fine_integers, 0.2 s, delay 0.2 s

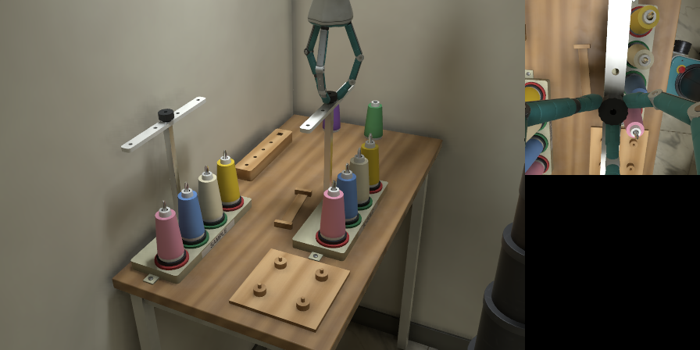R 444 -43 282, 0 -1 -100, -96 28 0, 23, tips 0 -18 199, 16 9 199, -15 9 199. Base. Camera -115 875 714, 54 -68 -50, -79 -61 -4
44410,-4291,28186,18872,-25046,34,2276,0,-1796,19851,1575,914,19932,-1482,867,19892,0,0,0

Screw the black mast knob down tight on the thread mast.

44355,-4283,28261,3148,-31211,-32,775,0,56,19229,-957,-607,18881,812,-286,18984,1,-17,0
